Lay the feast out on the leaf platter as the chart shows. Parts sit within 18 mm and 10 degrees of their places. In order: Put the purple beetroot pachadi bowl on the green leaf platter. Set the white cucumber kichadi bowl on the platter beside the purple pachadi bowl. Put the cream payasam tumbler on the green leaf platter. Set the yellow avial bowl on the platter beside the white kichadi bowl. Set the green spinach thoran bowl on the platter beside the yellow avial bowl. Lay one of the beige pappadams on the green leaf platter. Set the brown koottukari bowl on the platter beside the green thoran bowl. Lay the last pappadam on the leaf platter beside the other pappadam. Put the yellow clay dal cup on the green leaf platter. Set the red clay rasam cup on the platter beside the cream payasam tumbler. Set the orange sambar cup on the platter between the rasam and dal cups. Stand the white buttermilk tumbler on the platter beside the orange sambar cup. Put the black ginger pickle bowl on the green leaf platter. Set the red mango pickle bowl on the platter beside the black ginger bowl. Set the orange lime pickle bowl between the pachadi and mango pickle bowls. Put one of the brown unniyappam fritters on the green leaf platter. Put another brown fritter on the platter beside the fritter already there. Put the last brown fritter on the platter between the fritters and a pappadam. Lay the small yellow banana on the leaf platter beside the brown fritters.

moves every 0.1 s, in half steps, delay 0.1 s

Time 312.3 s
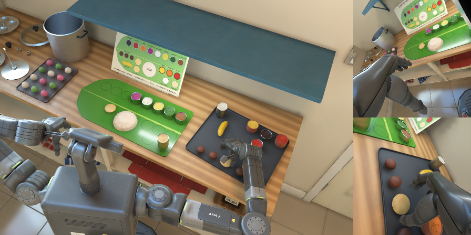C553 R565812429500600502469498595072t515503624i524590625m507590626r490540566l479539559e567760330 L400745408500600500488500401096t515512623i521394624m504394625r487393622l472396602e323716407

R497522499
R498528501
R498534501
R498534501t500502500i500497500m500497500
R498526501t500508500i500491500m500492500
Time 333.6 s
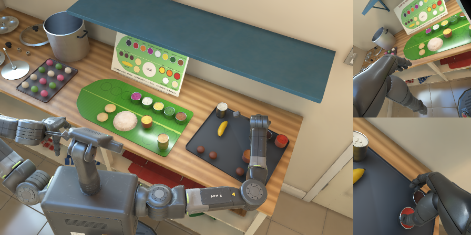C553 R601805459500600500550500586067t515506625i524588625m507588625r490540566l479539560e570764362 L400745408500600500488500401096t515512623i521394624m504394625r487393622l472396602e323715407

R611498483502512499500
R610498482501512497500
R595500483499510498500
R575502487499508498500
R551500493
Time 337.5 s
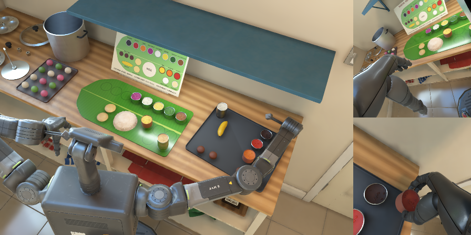C553 R634805455501600501560499580049t515514624i524577625m507578625r490542556l478542551e568764376 L400746408500600500488500401096t515512623i521394624m504394625r487393622l472396602e323716407

hold
hold
R490492498
R481488499500496500500
R460484501500492500500
R438482504500486500500e510494459
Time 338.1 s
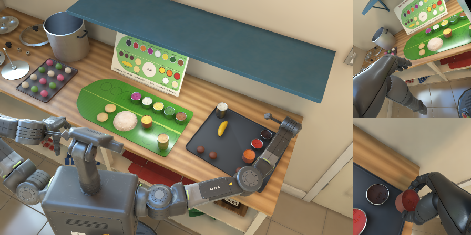C553 R632805455501600501559499581049t515514624i525577625m507578625r490543556l478542551e568764375 L400746408500600500488500401096t515512623i521394624m504394625r487393622l472396602e323716407

R414482505500482500500e510492447
R396484506501478502500
R386492507501476502500
R386494507500476500500
R387496509498476501500
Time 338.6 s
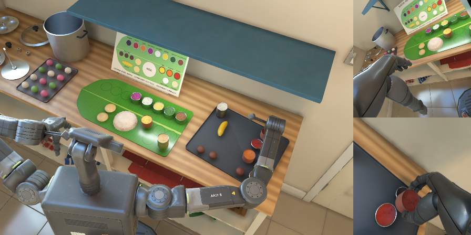C553 R613802456501600501547499588049t515514624i525577625m507578625r490543556l478542551e570763362 L400746408500600500488500401096t515512623i521394624m504394625r487393622l472396602e323716407

R384496508499474503500
R387496509501474502500
R386496507500476500500
R387496509500476500500
R385496510500474500500
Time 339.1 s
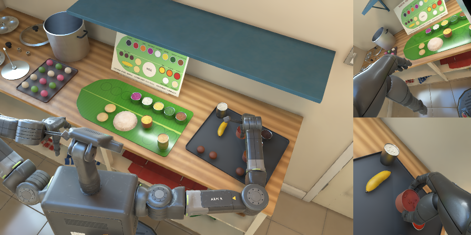C553 R581802459501600501525499597049t515514624i525577625m507578625r490543556l478542551e571763357 L400746408500600500488500401096t515512623i521394624m504394625r487393622l472396602e323716407

R387496509499474503500
R386496507499476503500
R386496507501476502500e499498523
R387498509500476500500e497494533
R387496509500476500500
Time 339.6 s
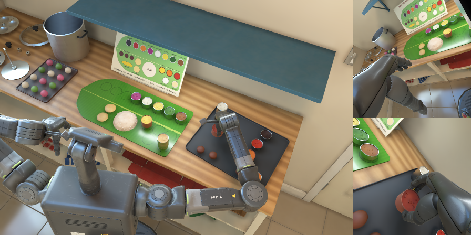C553 R552802461500600501503499600049t515514624i525577625m507578625r490543556l478542551e570764361 L400746408500600500488500401096t515512623i521394624m504394625r487393622l472396602e323715407

R384498508500476500500t502515498i498492499m499492499
R386498507500474500500
R388498508500474500500
R388506508500476500500
R393516507501478502500
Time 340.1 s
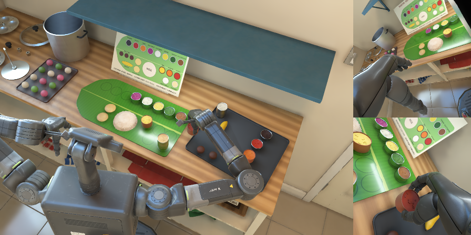C553 R523802464500600501481499598049t516514624i523577625m506577626r490543556l478542551e569764373 L400746408500600500488500401096t515512623i521394624m504394625r487393622l472396602e323716407

R404528506499480503500
R420534504500482500500
R445536502500488500500t499515498
R466534500500492500500
R487526500e497504506
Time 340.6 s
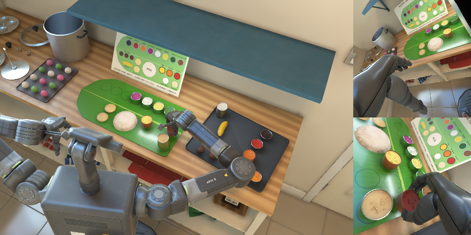C553 R501810466500600501465499594049t516514624i523577625m506577626r490543556l478542551e564768386 L400746408500600500488500401096t515512623i521394624m504394625r487393622l472396602e323716407

R496520497t500511499i500494500m500494499
R499510498t500504500i500498500m500498500
R499504498t501499500i500501500m500501500
Rt501499500i500502500
Rt501499500i500502500m500502500
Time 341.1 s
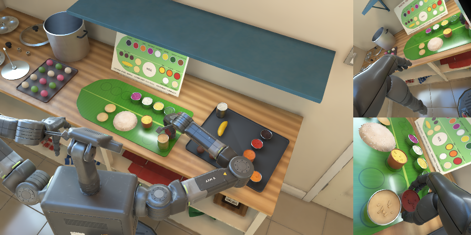C553 R499814466500600501464499593051t515512625i524578626m506578626r490543556l478542551e564769387 L400746408500600500488500401096t515512623i521394624m504394625r487393622l472396602e323715407

Rt500498500i500503500m500503500
Rt500495500i500506500m500507500r500499501l500499501
Rt500493500i500507500m500508500r500497503
Rt500496500r500498506l501498505
R502498499i500503500l500499504
Rl500499503
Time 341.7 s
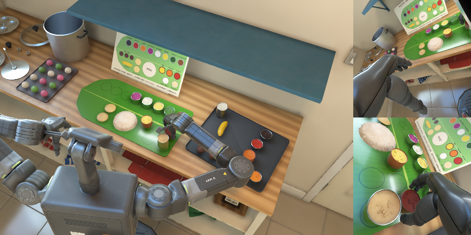C553 R499815466500600501464499593066t515506625i524586626m506587626r490540559l478540553e564769387 L400746408500600500488500401096t515512623i521394624m504394625r487393622l472396602e323715407

Rr500500502l500499504
Rr500500502l501499504
Rr500500502
Rr500500502
R499494498r500500502
R499486498r500500502
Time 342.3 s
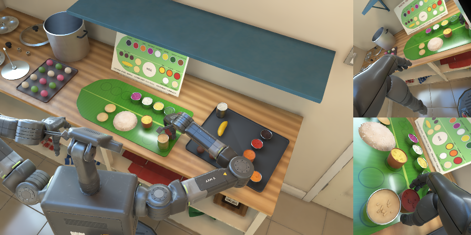C553 R499815466500600501464499593067t515506625i524587626m506588626r490540564l479539559e564769387 L400746408500600500488500401096t515512623i521394624m504394625r487393622l472396602e323715407

R501472497
R507462496
R523456492500502500500i500501500
R546458484
R570470474500504500500
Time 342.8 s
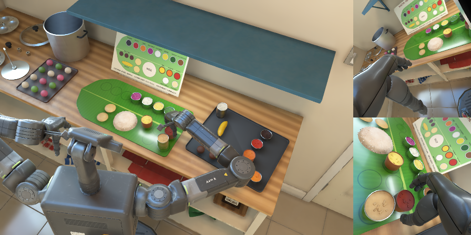C553 R501808465500600501464499593067t515506625i524587626m506588626r490540566l479539559e565767385 L400746408500600500488500401096t515512623i521394624m504394625r487393622l472396602e323715407

R590482465500504500500
R605494462500504500500
R609498462500504500500
R608500460500506500500
R606500461500506500500
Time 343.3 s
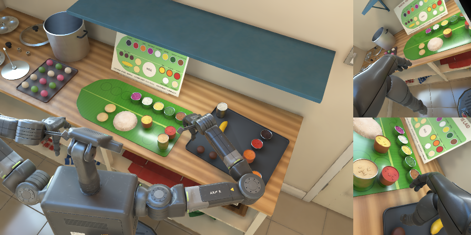C553 R524804457500600501467499594067t515506625i524588626m506588626r490540566l479539559e570764365 L400746408500600500488500401096t515512623i521394624m504394625r487393622l472396602e323715407

R607500463500504500500
R607500463500504500500
R607500463500506500500
R607502463499506498500
R605502464499504498500
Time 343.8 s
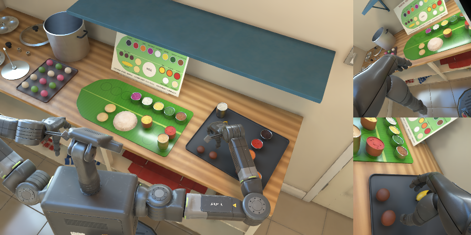C553 R549804448499600501471498596067t515506625i524588626m506588626r490540566l479539559e570762347 L400746408500600500488500401096t515512623i521394624m504394625r487393622l472396602e323715407

R607502463499504498500e498502467
R605502462500504500500
R599500465500504500500
R588500469499504498500
R569500477499504498500
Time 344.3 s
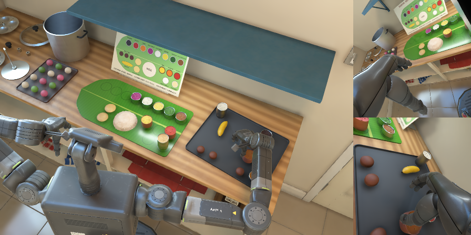C553 R577805437499600501475498597067t515506625i524588626m506588626r490540566l479539559e569761339 L400746408500600500488500401096t515512623i521394624m504394625r487393622l472396602e323716407

R543500484
R523498492
R508498498
hold
hold
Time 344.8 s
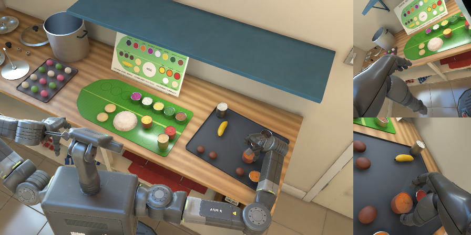C553 R591806433499600501477499597067t515506625i524588626m506588626r490540566l479539559e569761339 L400745408500600500488500401096t515512623i521394624m504394625r487393622l472396602e323716407

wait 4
R496498502
hold
hold
hold
R500506500
R500516500
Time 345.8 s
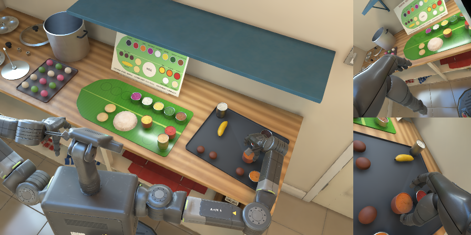C553 R591806433500600501477499597067t515506625i524588626m506588626r490540566l479539559e569761339 L400745408500600500488500401096t515512623i521394624m504394625r487393622l472396602e323716407

R498530501
R498536501t500502500i500498500m500497500
R498532501t500508500i500493500m500492500
R498524501t500512500i500489500m500488500
R498512501t500511500i500489500m500493500
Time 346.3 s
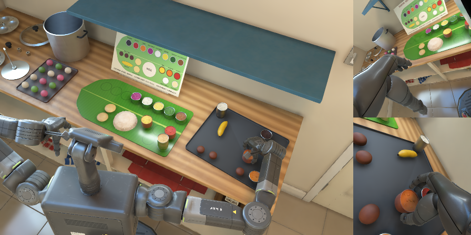C553 R591814433500600501477499597058t515510625i524584626m506583626r490540566l479539559e569761339 L400745408500600500488500401096t515512623i521394624m504394625r487393622l472396602e323716407

Rt500503500i500499500m500498499
Rt500508499i499499499m500497498r500500498l500501498
Rt501514498i499496499m500494498r500500497l501500497
Rt501513498
Rt501514498i500492500m500491499r500500497l501501497
R498492501r500500497l501500498
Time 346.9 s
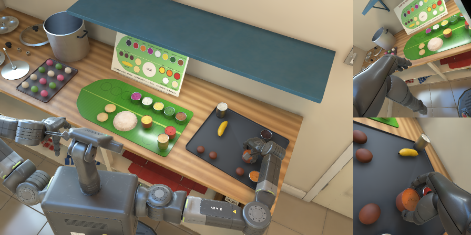C553 R591815433500600501477499597050t515515624i523580625m506580625r490540563l479539557e569761339 L400745408500600500488500401096t515512623i521394624m504394625r487393622l472396602e323716407

R498484501l500500498
R498470501i499493499r500500497l500500498
R498460501
R498454501r500501497l500501498
R497460499
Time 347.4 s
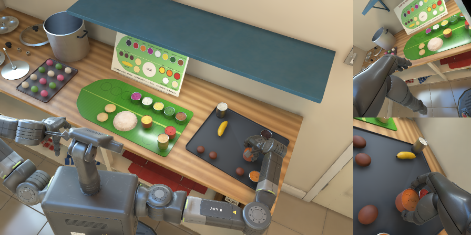C553 R591809433500600501477499597049t515515624i524579625m506579626r490540559l479540553e569761339 L400745408500600500488500401096t515512623i521394624m504394625r487393622l472396602e323716407

R498474501
Rr499501498l500501499
hold
hold
R492496502t500514498r500502499l500501499
R480494506500502500500
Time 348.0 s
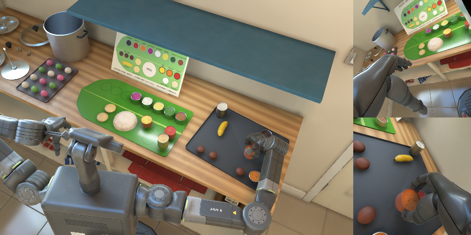C553 R591805433500600501477499597049t515515624i524579625m506579626r490541556l478541552e569761339 L400745408500600500488500401096t515512623i521394624m504394625r487393622l472396602e323716407

R457492514
R435490523500504500500
R411488534500506500500
R395486538500506500500
R388486542500506500500
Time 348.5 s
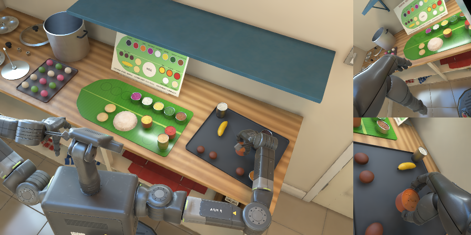C553 R579804438500600501480499598049t515515624i524579625m506579626r490543556l478542551e569761339 L400745408500600500488500401096t515512623i521394624m504394625r487393622l472396602e323716407

R387484543500506500500
R388484542500506500500
R387484540501506502500
R387484540501506502500
R388484542500506500500e502506576
